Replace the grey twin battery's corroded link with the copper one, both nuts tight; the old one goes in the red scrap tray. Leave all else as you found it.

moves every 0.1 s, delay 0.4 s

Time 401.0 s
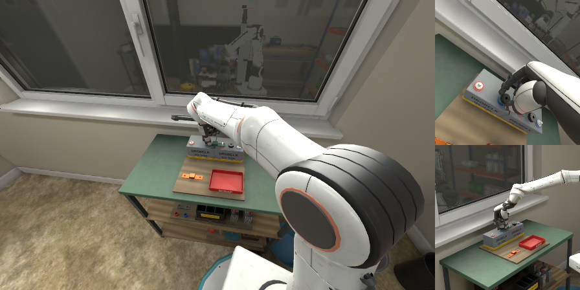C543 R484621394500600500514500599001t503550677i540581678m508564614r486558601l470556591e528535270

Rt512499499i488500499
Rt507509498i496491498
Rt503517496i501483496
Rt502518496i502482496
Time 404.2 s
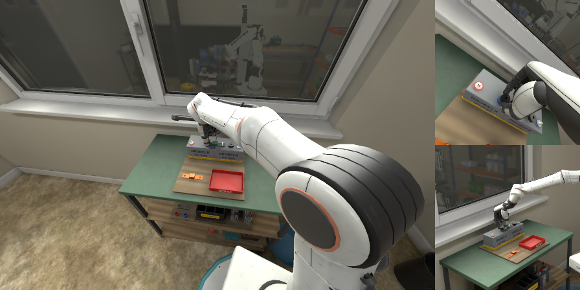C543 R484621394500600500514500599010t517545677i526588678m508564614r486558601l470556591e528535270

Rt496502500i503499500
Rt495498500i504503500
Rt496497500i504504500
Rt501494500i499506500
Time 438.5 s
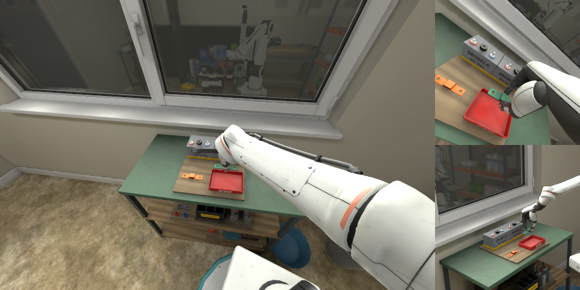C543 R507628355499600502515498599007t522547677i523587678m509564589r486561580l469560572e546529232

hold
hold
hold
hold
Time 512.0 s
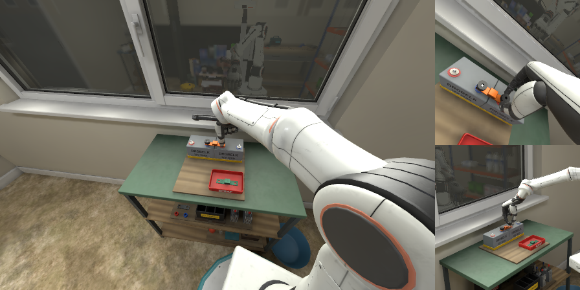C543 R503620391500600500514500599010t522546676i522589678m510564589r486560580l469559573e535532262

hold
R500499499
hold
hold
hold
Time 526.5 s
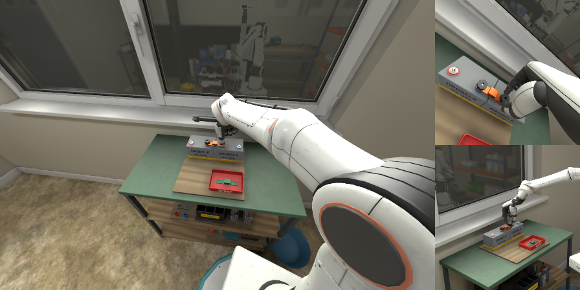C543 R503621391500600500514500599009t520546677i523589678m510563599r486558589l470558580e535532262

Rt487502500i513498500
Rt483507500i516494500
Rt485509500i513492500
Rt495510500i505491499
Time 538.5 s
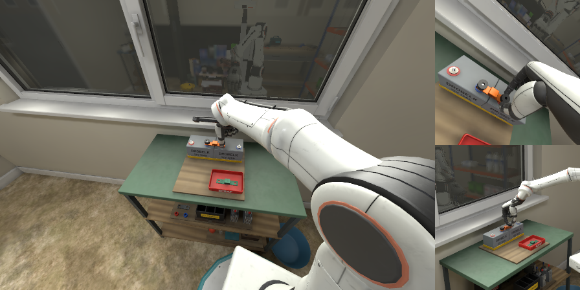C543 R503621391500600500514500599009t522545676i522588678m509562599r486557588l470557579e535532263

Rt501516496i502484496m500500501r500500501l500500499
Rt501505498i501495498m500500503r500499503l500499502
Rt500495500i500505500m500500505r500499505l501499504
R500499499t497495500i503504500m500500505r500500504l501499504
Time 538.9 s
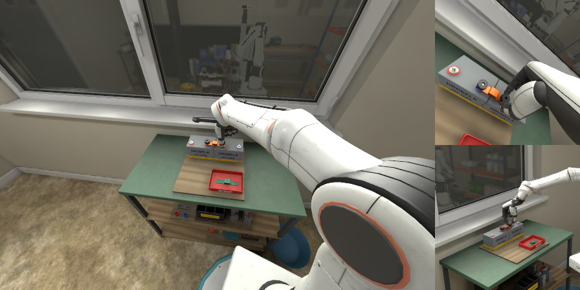C543 R503621391500600500514500599008t522545676i522589678m509561594r486557584l470558575e535532263

Rt490498500i509501500m500500504r500500504l501500503
Rt484504500i515496500m500500504l500500503
Rt483509500i515492500r500500503
Rt490510500i509491500m500500502l500500502
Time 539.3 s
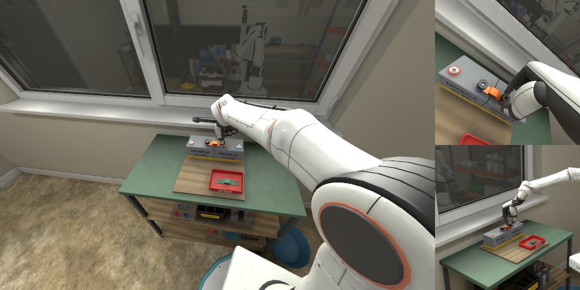C543 R503621391500600500514500599010t522544676i522590678m509561595r487557585l470557576e535532262

Rt501511499i501489498m500500502r500500502
Rt510514498i494485496l501500501
Rt513514498i492482495
Rt513509500i494489497m500501501r500500501l500500501
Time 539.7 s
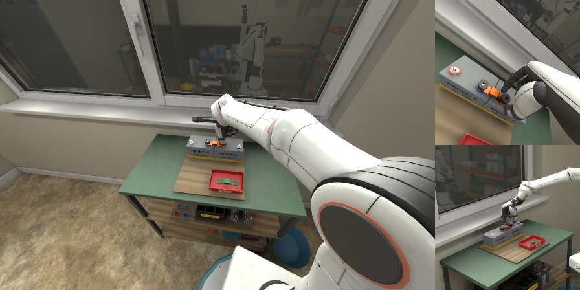C543 R503621391500600500514500599008t506545676i537589678m509561601r487557590l470557580e535532263

Rt513509499i494490496
Rt515509498i494490495
Rt516510497i493490495r500500501
Rt517511496i492489495m500500501l501500501
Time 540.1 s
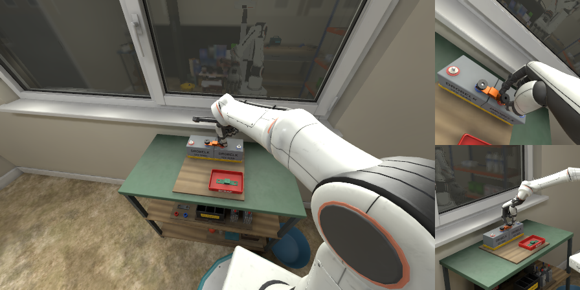C543 R503621391500600500515500599000t505553676i538581678m509561602r487557592l470557582e535532263

Rt517512496i492488495
Rt517514495i494486495
Rt515516495i496485495
Rt513517494
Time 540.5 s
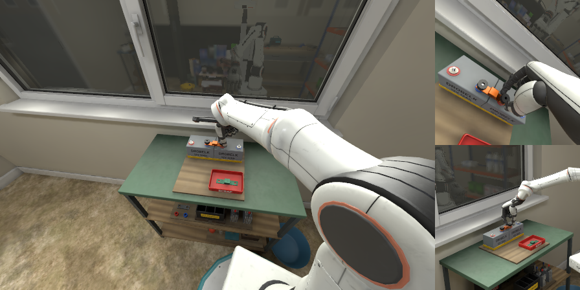C543 R503621391500600500514500599001t507550676i534584678m509562603r487557592l470557582e535532263

Rt507499500i498502500
Rt505497500i499505500
Rt503497500
Rt494498499i506502499
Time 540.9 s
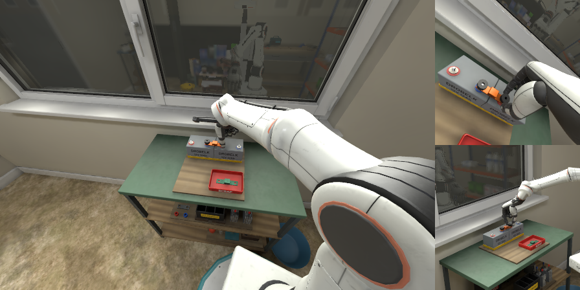C543 R503621391500600500514500599009t517545676i524588678m509562604r487557593l470557583e535532263

Rt485502499i513497499
Rt481508500i518493500
Rt485510500i513491500
Rt496511500i505490500
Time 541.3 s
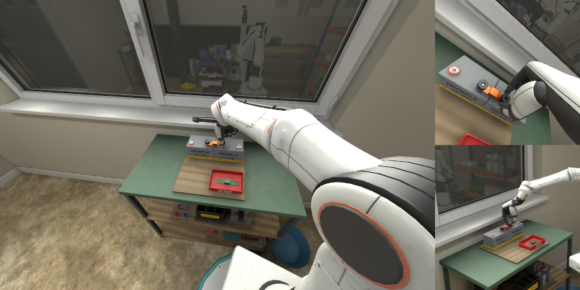C543 R503621391500600500514500599014t523542676i522593678m509562604r487557593l470557583e535532263

Rt506513499i496487497
Rt512515498i492482495
Rt514511499i493487496
hold
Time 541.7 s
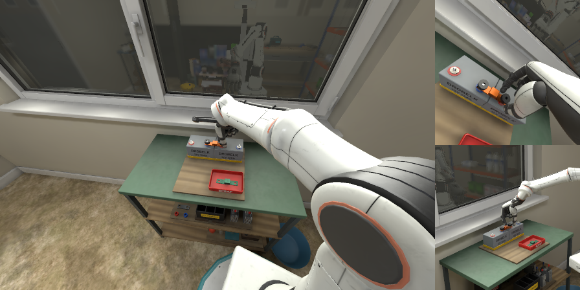C543 R503621391500600500514500599006t504547676i540587678m509562604r487557593l470557583e535532263

Rt514510498i493489496
Rt516510497i493489495
Rt517511496i492489495
Rt517513495i492487494
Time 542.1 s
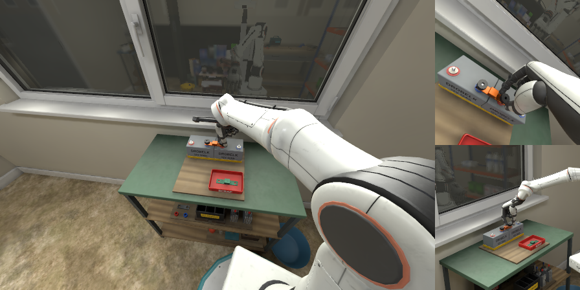C543 R503621391500600500515500599000t505552676i538582678m509562604r487557593l470557583e535532263

Rt516514495i493486495
Rt514516494i495485494
Ri498484495
Rt505500500i498501500
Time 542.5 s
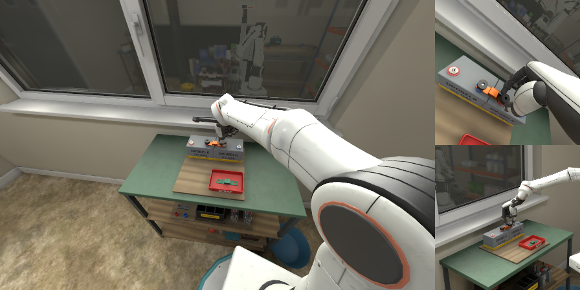C543 R503621391500600500514500599005t509548676i533586678m509562604r487557593l470557583e535532263

Rt503497500i499504500
Rt502496500i499505500
Rt497497499i503503499
Rt488500500i510500500
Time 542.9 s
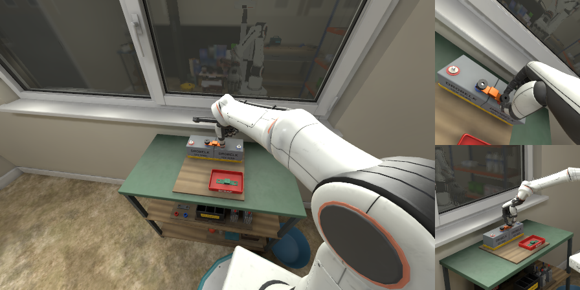C543 R503622391500600500514500599009t521545676i523589678m509562604r487557593l470557583e535532263

Rt481505500i516495500
Rt482509500i516491500
Rt491510499i508490499
Rt503512499i500488498
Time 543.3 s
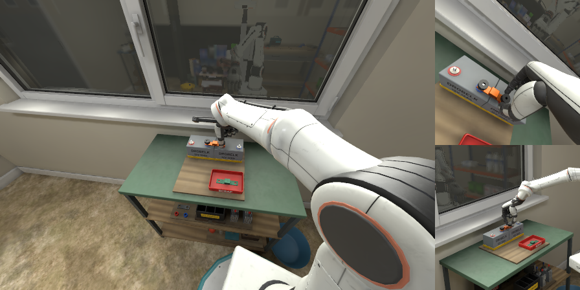C543 R503621391500600500514500599015t523541676i522593678m509562604r487557593l470557583e535532263

Rt511515498i493484496
Rt512514498i492483495
Rt513509499i494490497
Ri494490496
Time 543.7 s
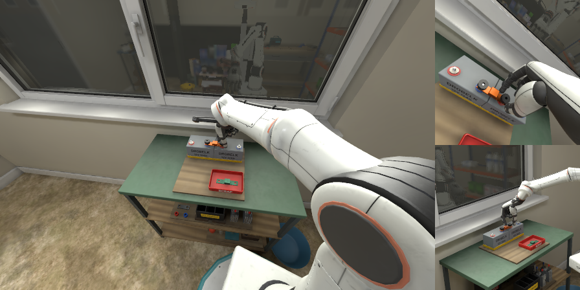C543 R503621391500600500514500599004t502549676i541587678m509562604r487557593l470557583e535532263

Rt515509498i493490496
Rt516510497i493490495
Rt517511496i493489495
Rt516513495i493487494
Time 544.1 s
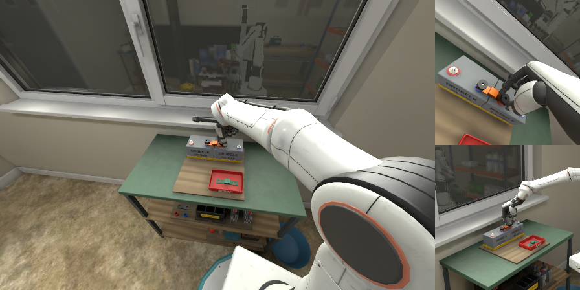C543 R503621391500600500514500599000t505553676i537581678m509562604r487557593l470557583e535532263

Rt516515495i494486495
Ri496485495
Rt512517494
Rt505498499i498503500
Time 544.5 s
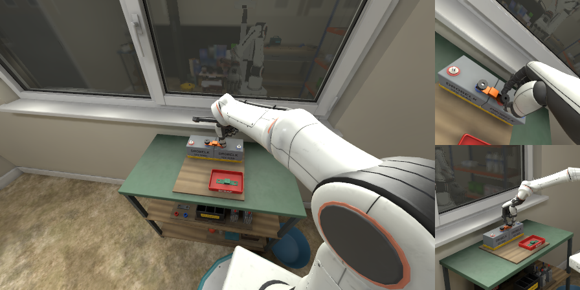C543 R503621391500600500514500599005t511548676i531586678m509562604r487557593l470557583e535532263

Rt504496499i499505500
Rt500496500i500505500
Rt492498500i507502500
Rt484503500i515497500
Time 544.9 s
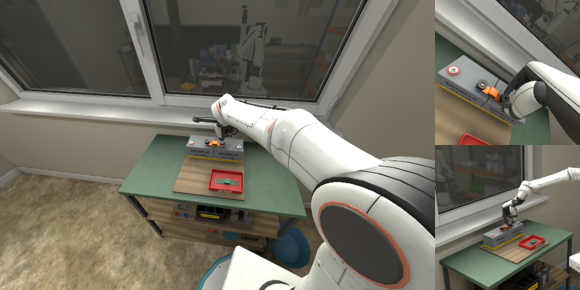C543 R503621391500600500514500599009t520545676i522588678m509562604r487557593l470557583e535532263

Rt481509500i517492500
Rt487510500i512490499
Rt498511500i503489499
Rt508514499i495486497
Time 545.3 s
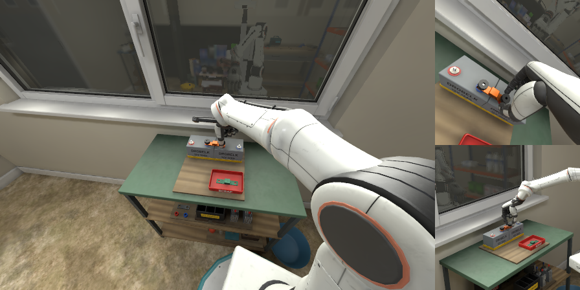C543 R503621391500600500514500599016t521541676i524593678m509562604r487557593l470557583e535532263

Rt512515498i491482495
Rt513510499i493488496
Rt514509498
Rt515509498i494490496
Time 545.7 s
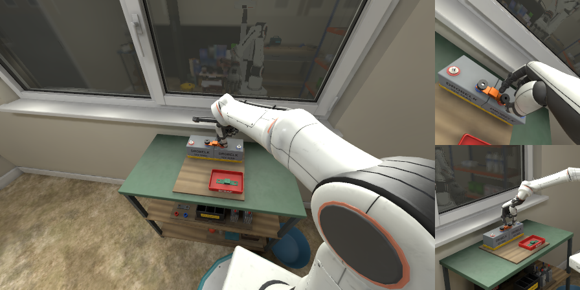C543 R503621391500600500514500599002t503551676i542586678m509562604r487557593l470557583e535532263

Rt516510497i493490495
Rt517511496i492489494
Rt518512495i493488494
Rt517514495i494486495
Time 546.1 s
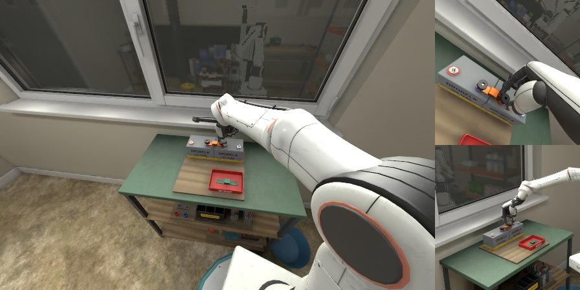C543 R503621391500600500514500599000t505552676i537582678m509562604r487557593l470557583e535532263

Rt515516495i495485495
Rt513518495
Rt506500500i498500500
Rt503497499i499504500
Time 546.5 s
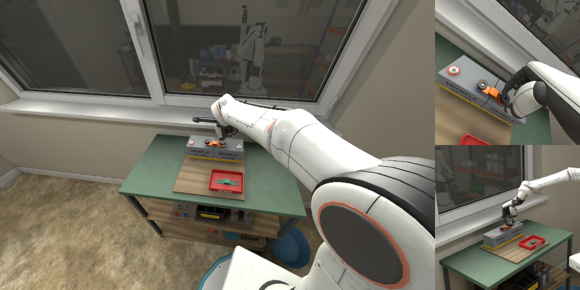C543 R503621391500600500514500599007t511546676i529588678m509562604r487557593l470557583e535532263

Rt502496500
Rt496498500i505502500
Rt487501500i512499500
Rt481507500i517494500
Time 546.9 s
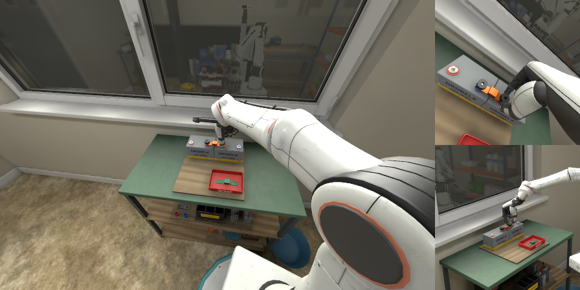C543 R503621391500600500514500599010t522544676i522590678m509562604r487557593l470557583e535532263

Rt483509500i515491500
Rt493510499i507490499
Rt505513499i498488498
Rt511515498i492483495
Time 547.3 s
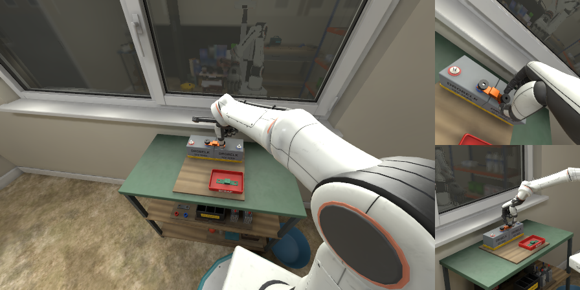C543 R503621391500600500514500599015t517541676i527593678m509562604r487557593l470557583e535532263

Rt514510499i493486496
Ri494489496
Rt514509498i494490496
Rt515509497i493489495
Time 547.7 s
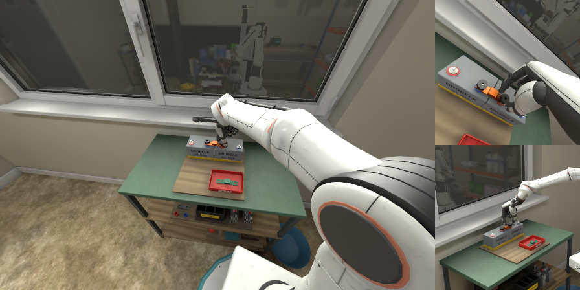C543 R503621391500600500515500599000t504552676i541584678m509562604r487557593l470557583e535532263

Rt515510496i492489494
Rt516512496i492488495
Rt516514496i493487495
Rt515515495i495486495
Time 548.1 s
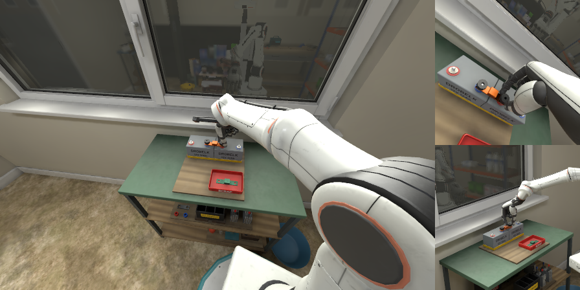C543 R503621391500600500514500599000t507551676i537583678m509562604r487557593l470557583e535532263

Ri497485495
Rt507500499i497501500
Rt504498500i498503500
Rt503496500i499505500
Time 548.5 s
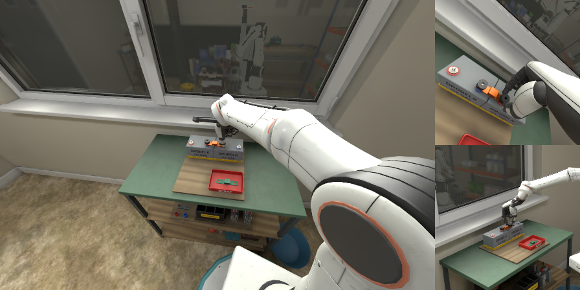C543 R503621391500600500514500599007t514546676i527587678m509562604r487557593l470557583e535532263

Rt498497500i501503500
Rt490499500i509501500
Rt483505500i516496500
Rt482509500i517492500
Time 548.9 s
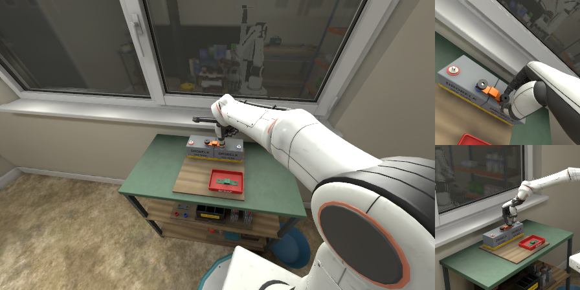C543 R503621391500600500514500599011t522544676i522590678m509562604r487557593l470557583e535532263

Rt489510499i510491499
Rt500511499i501489498
Rt509514498i494485496
Rt512515498i492482495
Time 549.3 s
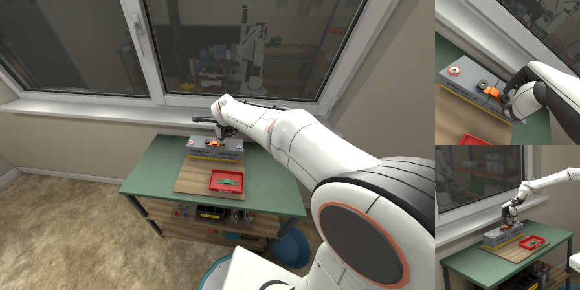C543 R503621391500600500514500599014t513542676i531592678m509562604r487557593l470557583e535532263

Rt513509499i494489497
Rt514509498i494490496
Rt514509498i493490496
Rt516510497i493490495
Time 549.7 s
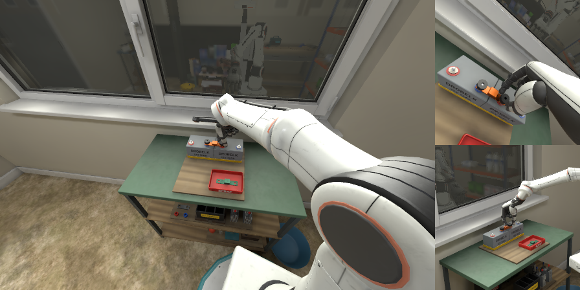C543 R503621391500600500515500599000t504553676i539581677m509562604r487557593l470557583e535532263

Rt516511496i492489495
Rt517513495i492488494
Rt517514495i493486495
Rt516516495i496485495
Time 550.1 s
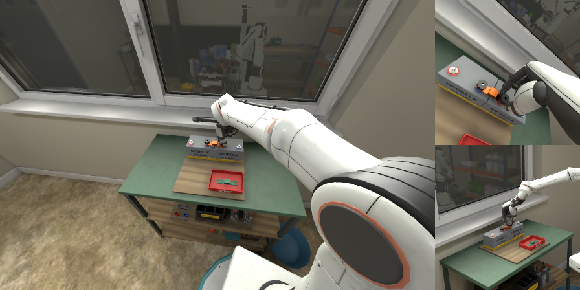C543 R503621391500600500514500599001t506551676i536583678m509562604r487557593l470557583e535532263

R501499498500500500500t514517495
Rt507499500i498502500
R501499499t506496500i498505500
Rt503496500i499505500
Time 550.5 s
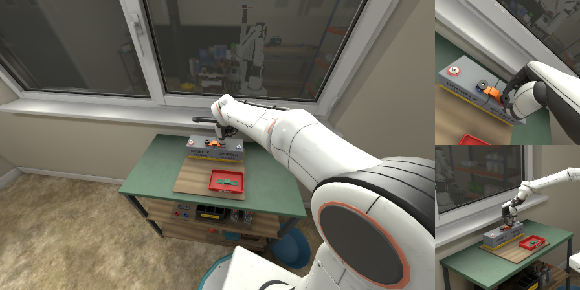C543 R503621391500600500514500599008t514546676i525588678m509562604r487557593l470557583e535532263

Rt494497500i506502500
Rt485502500i513498500
Rt481507500i517493500
Rt485510500i513491500
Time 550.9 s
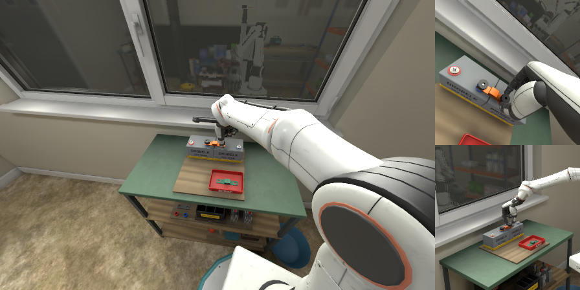C543 R503621391500600500514500599011t522543676i522591678m509562604r487557593l470557583e535532262

Rt496511499i505490499
Rt506513499i496487497
Rt512515498i492483495
Rt514510499i494488496
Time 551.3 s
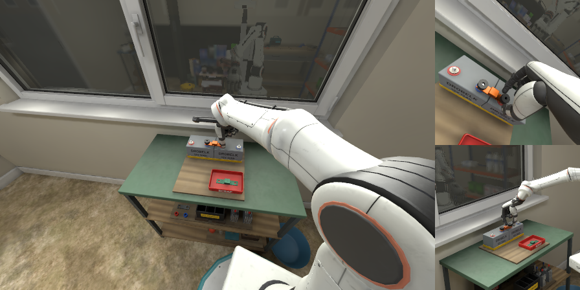C543 R503621391500600500514500599011t509544676i534590678m509562604r487557593l470557583e535532263

Ri495490496
Rt514509498i494490496
Rt515509497i493490495
Rt517509496i492490495
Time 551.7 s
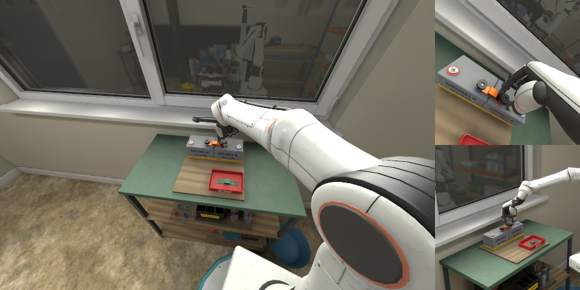C543 R503621391500600500514500599000t504553676i538581678m509562604r487557593l470557583e535532263

Rt519510496i492489495
Rt520512496i493488495
Rt520513496i494487495
Rt519515496
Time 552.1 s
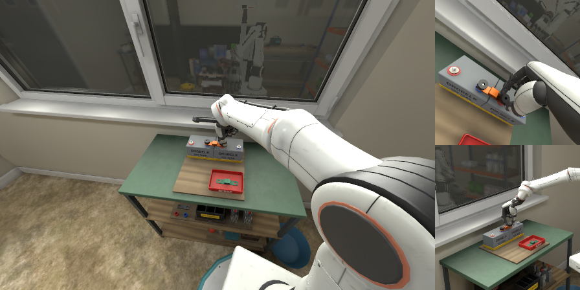C543 R503621391500600500514500599000t505551675i534583678m509562604r487557593l470557583e535532263

Rt514498501i496502500
Rt513496501i498505500
Rt511495500i498506500
Rt500498500i502503500
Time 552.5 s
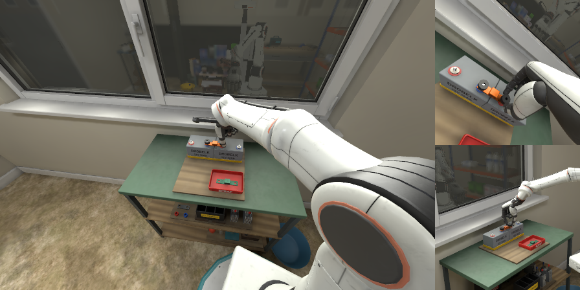C543 R503622391500600500513500599007t510547675i524587678m509562604r487557593l470557583e535532262

Rt489501500i510499500
Rt482506500i517494500
Rt483509500i517491500
Rt491510500i508491500
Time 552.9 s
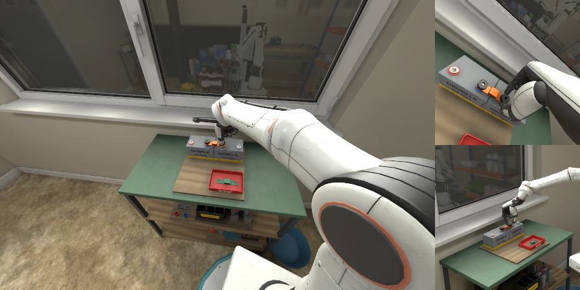C543 R503621391500600500514500599015t523541676i522593678m509562604r487557593l470557583e535532262

Rt502512499i499489498
Rt510515498i492484496
Rt512515498i492483495
Rt514510499i494489496
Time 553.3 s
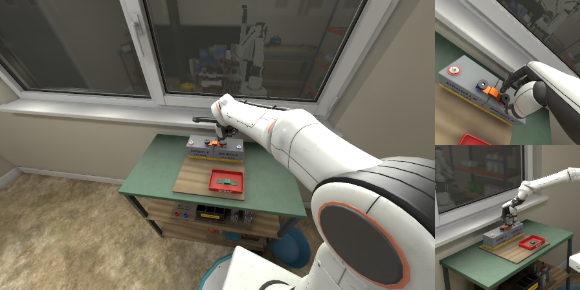C543 R503621391500600500514500599006t503547676i541587678m509562604r487557593l470557583e535532263

Rt515510498i494489495
Rt516510497i493489495
Rt517510497i493489495
Rt518511497i492488495
Rt520512496i493488495
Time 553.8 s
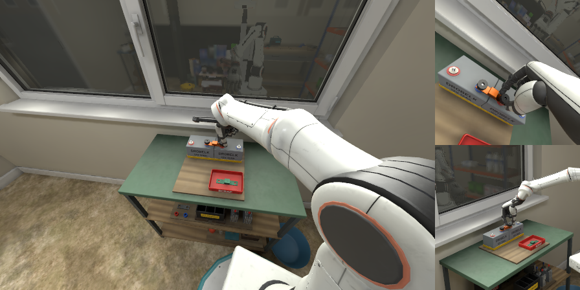C543 R503621391500600500514500599000t504552676i538582678m509562604r487557593l470557583e535532263

Rt520512496i493487495
Rt521513496
hold
Rt513510498i499490497
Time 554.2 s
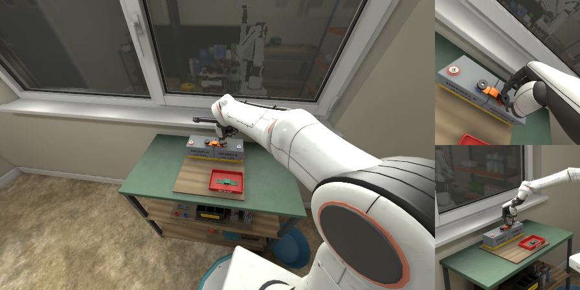C543 R503622391500600500514500599002t505550675i531585678m509562604r487557593l470557583e535532263

Rt512500500i498500499
Rt513494501i498506500
Ri498505500
Rt504498500
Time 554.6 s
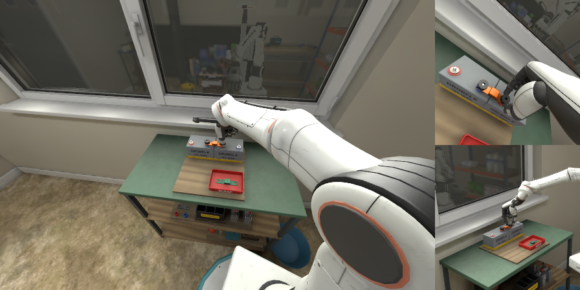C543 R503622391500600500513500599007t511546675i524587678m509562604r487557593l470557583e535532262

Rt499499500i500501500
Ri501501500
Rt501500500i499500500
Rt499500500i499500500m500500501
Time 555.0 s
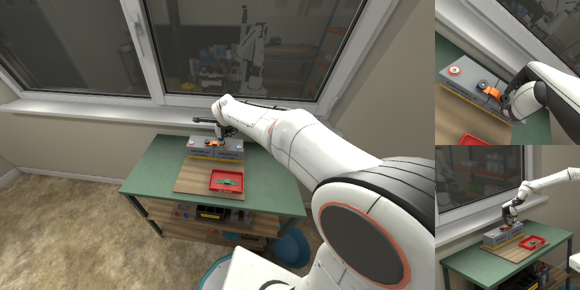C543 R503621391500600500514500599015t523541676i522592678m509562604r487557593l470557583e535532262

Rt499499501m499500501r499500501l500499501
hold
R501498499t499493500i500507500l500499501
Rt499488500i500512500
R501496499t500487500i500513500
R500493499t500492500
R500488499
